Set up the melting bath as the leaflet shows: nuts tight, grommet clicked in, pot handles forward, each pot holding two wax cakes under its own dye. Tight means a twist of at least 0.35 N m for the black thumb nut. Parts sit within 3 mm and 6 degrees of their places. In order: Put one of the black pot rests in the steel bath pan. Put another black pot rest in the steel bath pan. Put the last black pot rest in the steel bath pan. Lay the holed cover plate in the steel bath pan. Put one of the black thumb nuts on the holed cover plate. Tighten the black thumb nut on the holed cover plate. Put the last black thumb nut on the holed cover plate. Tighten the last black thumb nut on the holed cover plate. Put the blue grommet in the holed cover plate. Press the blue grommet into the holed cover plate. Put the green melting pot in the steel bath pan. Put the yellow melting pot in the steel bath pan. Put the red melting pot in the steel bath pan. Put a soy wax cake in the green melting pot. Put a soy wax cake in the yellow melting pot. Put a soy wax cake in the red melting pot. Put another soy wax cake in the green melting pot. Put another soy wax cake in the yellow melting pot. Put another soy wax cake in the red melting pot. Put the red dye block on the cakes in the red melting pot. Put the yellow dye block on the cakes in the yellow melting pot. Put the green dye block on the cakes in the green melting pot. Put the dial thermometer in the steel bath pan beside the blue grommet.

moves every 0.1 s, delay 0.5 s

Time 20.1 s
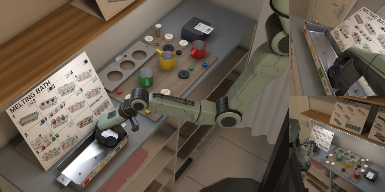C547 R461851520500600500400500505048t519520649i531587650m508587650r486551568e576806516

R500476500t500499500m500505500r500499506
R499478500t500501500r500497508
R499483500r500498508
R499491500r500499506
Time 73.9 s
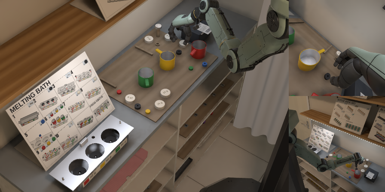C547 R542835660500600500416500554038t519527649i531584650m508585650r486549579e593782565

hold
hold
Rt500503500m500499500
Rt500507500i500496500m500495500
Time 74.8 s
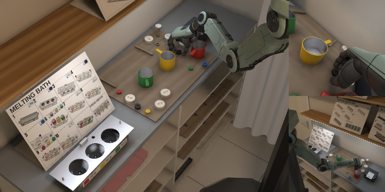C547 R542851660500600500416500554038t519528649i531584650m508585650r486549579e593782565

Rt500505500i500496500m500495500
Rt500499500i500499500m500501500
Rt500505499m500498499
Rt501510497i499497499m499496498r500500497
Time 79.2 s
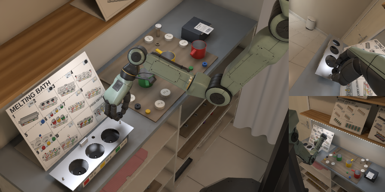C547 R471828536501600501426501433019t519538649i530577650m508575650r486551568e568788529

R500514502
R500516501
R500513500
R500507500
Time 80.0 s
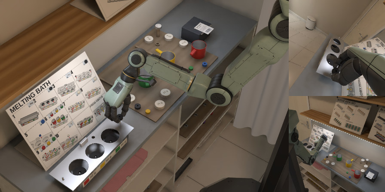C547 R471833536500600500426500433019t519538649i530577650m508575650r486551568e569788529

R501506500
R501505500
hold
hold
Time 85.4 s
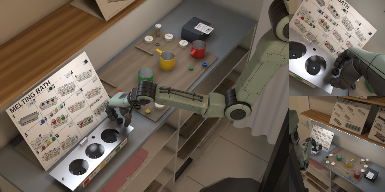C547 R471838535501600500418500557045t519524649i531588650m508588650r486548580e583794515

R499499501499470500500
R499499501499470500500
R499499500499468500500
R500500500499466500500
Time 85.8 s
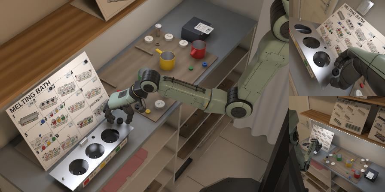C547 R471838536500600501401500515045t519524649i531588650m508588650r486548580e584794518

R500499501500469500500
R499499501500482500500
hold
hold
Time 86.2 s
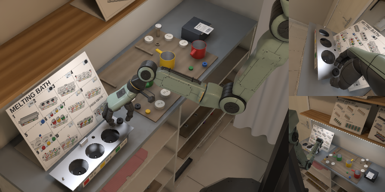C547 R471838536500600501405500469045t519524649i531588650m508588650r486548580e579793523

hold
hold
R500500500
hold
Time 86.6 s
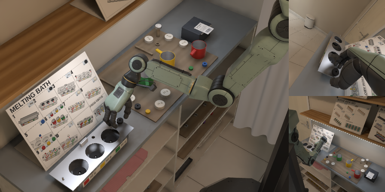C547 R471838536499600501425500433045t519524649i531588650m508588650r486548580e570789528

hold
R496500496
R492501491
R496501487
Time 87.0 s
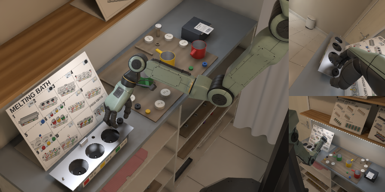C547 R471838536500600500426500433045t519524649i531588650m508588650r486548580e570789528

R501500484t501501500
R499500482
R493500483t502506500
R485499488t501507499
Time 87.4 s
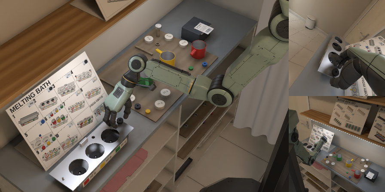C547 R470838535500600500426500433045t519524649i531588650m508588650r486548580e569789528

R480499495t499508499
R480500505t497507499
R483500513t495504499
R492500519500499500500t494500500
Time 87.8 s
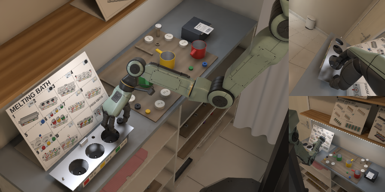C547 R469838529500600500426500433050t519519649i531588650m508588650r486548580e570789526

R501500521t495497500
R509500518t497495501
R516500511t499493501
R518500503t500493501
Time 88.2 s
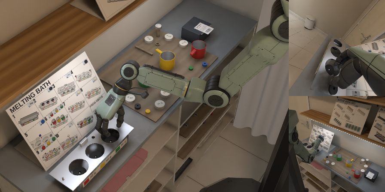C547 R462838526500600500425500433041t524528648i531588650m508588650r486548580e564787526

R518500496t502493501
R515500489t505495501
R509500484t506498501
R500500481t506501500
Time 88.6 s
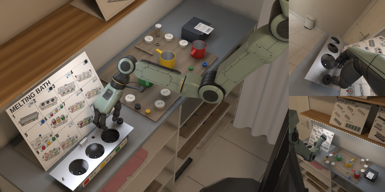C547 R462838534500600500426500433039t517530648i531588650m508588650r486548580e562785530

R493501482t504503500
R486500488t503506500
R481500495t501507500
R481500504t498507499
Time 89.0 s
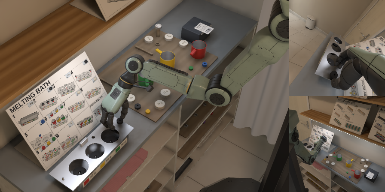C547 R469838533500600500426500433048t515521649i531588650m508588650r486548580e568788528

R483499512t495506499
R490499518t492502499
R499501521t492498500
R508501519t493495500
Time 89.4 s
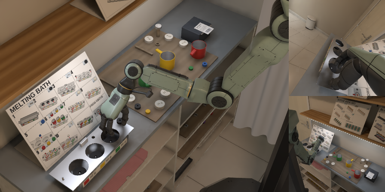C547 R467838526500600501426501433050t523519649i531588650m508588650r486548580e567788526

R516501514t496492501
R519501506t499491501
R519500497t501491501
R515500489t504493501
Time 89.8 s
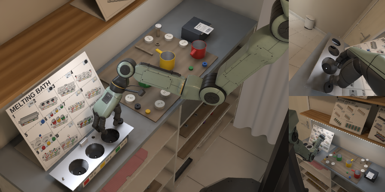C547 R460838529500600500426501433038t523531648i531588650m508588650r486548580e561785528

R510501484t505497501
R502501482t507500501
R495501482t506504501
R487500487t505506500
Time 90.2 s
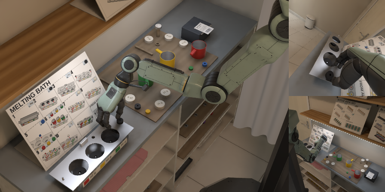C547 R465838535500600500426500433042t514527648i531588650m508588650r486548580e565787529

R482500493t502509500
R481499502t499509499
R482499510t496509499
R488500518t493504499
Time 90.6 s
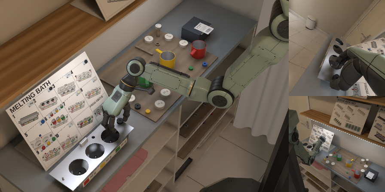C547 R469838529500600501426500433052t517517649i531588650m508588650r486548580e569789526

R497500521t492500499
R507500520t493496500
R514501515t495492501
R518501507t498490501
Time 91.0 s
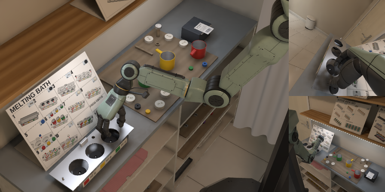C547 R463838526501600500426501433045t527524649i531588650m508588650r486548580e564787526

R519500499t501490501
R517501491t503492501
R511501485t506495501
R503501482t507499501
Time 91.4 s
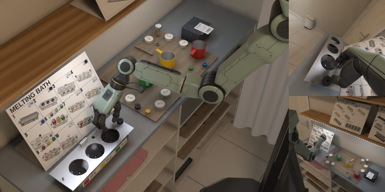C547 R461838533500600500426500433035t518534647i531588650m508588650r486548580e562785529

R496500481t507502501
R488500486t505506500
R483500492t502508500
R481500501t499510499
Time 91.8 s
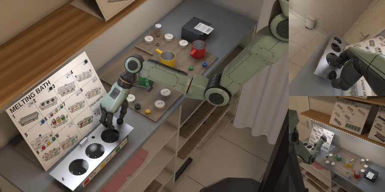C547 R468838533500600500426500433047t513522648i531588650m508588650r486548580e568788528

R481499509t496509499
R487500517t492505499
R496500521t492501500
R506500520t494497500
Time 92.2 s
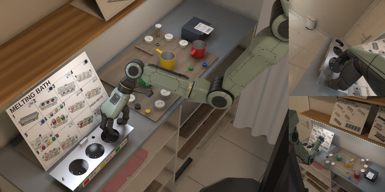C547 R467838526500600501426501433053t523516649i531588650m508588650r486548580e568788526

R513500515t496494501
R517500506t499494501
R518500499t501493501
R517501491t504494501
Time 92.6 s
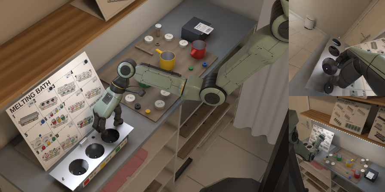C547 R460838528501600500426501433039t523530648i531588650m508588650r486548580e561785528

R512501485t506496500
R504500482t507499500
R499500483t506503500
R502500494t505506500
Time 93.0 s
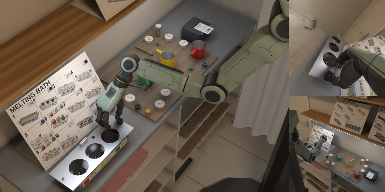C547 R464838535500600500426500433040t514529648i531588650m508588650r486548580e564786529

R508500508t503507500
R506500519t500504500
R501500523t498501500
R498499515
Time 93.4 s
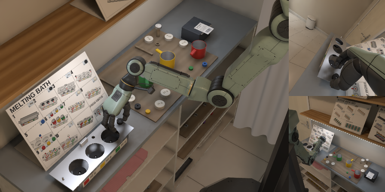C547 R469838530500600501426500433051t517518649i531588650m508588650r486548580e569789527

hold
R499500499500500500500
hold
R501500500
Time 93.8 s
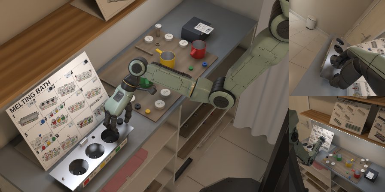C547 R471838532500600501426500433045t522524649i531588650m508588650r486548580e571789527

hold
hold
hold
hold
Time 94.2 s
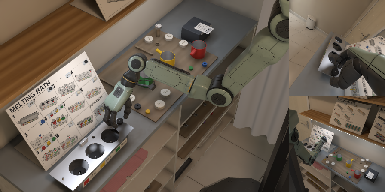C547 R471838536500600500426500433044t520525649i531588650m508588650r486548580e570789529

Rt499502500m500498500
Rt499505500i500496500m500495500
Rt500509500i500493500m500492500
Rt500511500i500490500m500490500
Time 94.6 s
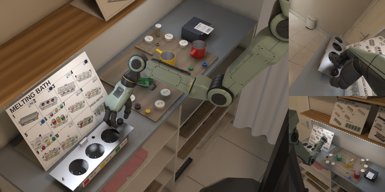C547 R471838536500600500426500433044t520525649i531588650m508588650r486548580e570789529

Rt500511500i500489500m500489500
Rt500506500i500489500m500495500
Rt500498500i500496501m500495500
Rt501510497i499497499m500495498
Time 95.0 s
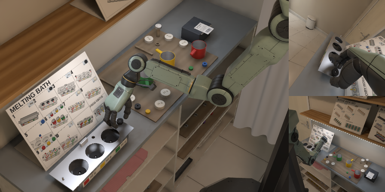C547 R471838536500600500426500433041t519526649i531587650m508586650r486548580e570789529

Rt503529489i498489495m499487494r500501497
Rt505540483i497484493m499483491r500500496
R500500500500503500500i498483494m499483492
R499500499500515500500t505542481i497481493m499481491r500500497
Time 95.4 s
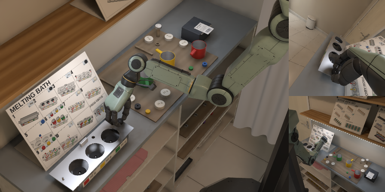C547 R471838536500600500426500433021t519535649i531576650m508575650r486548580e570789529

R499501499500528500500t505543480i497479492m499480490r500500497
R499501499500534500500t506549474i496477490m499478488r500500497
R498501499500533501500r500501497
R498501499501531501500r500501497
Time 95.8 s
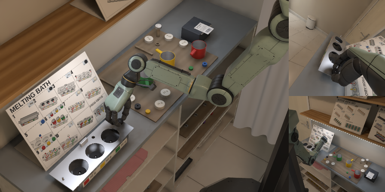C547 R471838536500600500426500433017t519538648i531574649m508573649r486549577e570789529

R499501498501530500500r500501497
R499501498500530500500t508547476i495480492m494478489r500501497
R499501499500530501500t510545478i495481492r500501497
R499501500501530501500t511543479i495482493m496478489r500501498
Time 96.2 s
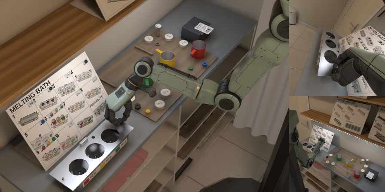C547 R471838536501600500407500463016t520538648i532574649m509573649r486548574e577792524

R498501501501530500500t509543479m501479490r500502498
R498501500500531500500t506544478i496480492
R498501499500531500500
R498501499501531500500t504544479i496480492
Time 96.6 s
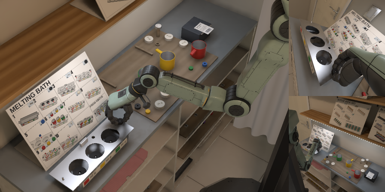C547 R471838536501600500400501508016t516538648i533572649m511574649r486550570e584794519

R497501499501532500500t503543479i495481492m498481490
R497501500500534500500t503542480m498481491
R498501500500537500500t503541481i495482493m498482491
R498501500500535499500
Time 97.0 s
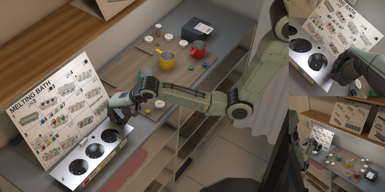C547 R471838536500600499414500551015t522539648i532573649m509572649r486552567e584794516

R498501501501521499500t504542480i497480492m499481491
hold
Rt505543479m500480490
hold
